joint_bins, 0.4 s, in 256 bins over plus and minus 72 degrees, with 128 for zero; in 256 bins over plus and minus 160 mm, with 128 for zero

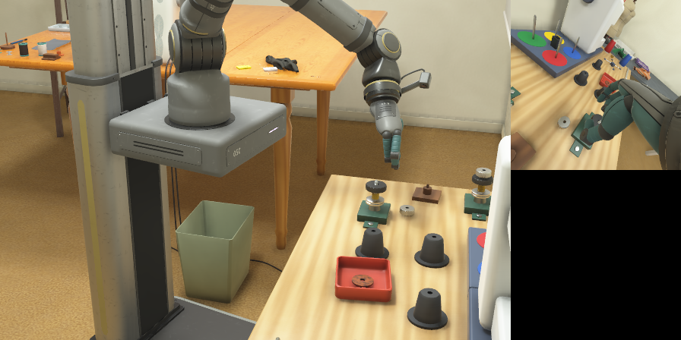R joints 45 40 59 112 91 -67 -43, 514 -63 94, 20 1 -98, 29 -96 5, 24, tips 13 14 91, 13 65 91, 5 37 63. Torso joints 488. Base. Camera 842 -1147 544, -45 80 -38, 87 49 0

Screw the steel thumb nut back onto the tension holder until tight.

119 141 120 117 125 128 110 78 128 128 128 128 128 128 128 128 128 128 128 128 128
